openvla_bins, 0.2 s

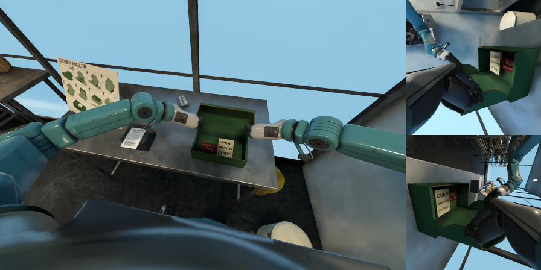R 193 -24 534, -4 -20 98, -100 5 -3, 0, tips 16 33 124, 20 46 124, 4 46 124. L -23 -63 563, 34 -15 93, -89 -36 26, 0, tips 17 -32 124, 24 -44 123, 5 -44 124. Base. Head 11 53. Camera 595, 0 -60 -80

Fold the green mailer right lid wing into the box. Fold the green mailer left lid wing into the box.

120 139 129 141 137 138 0 128 128 128 128 128 128 128 128 128 132 142 127 138 124 117 0 128 128 128 128 128 128 128 128 128 128 128 128 128 128
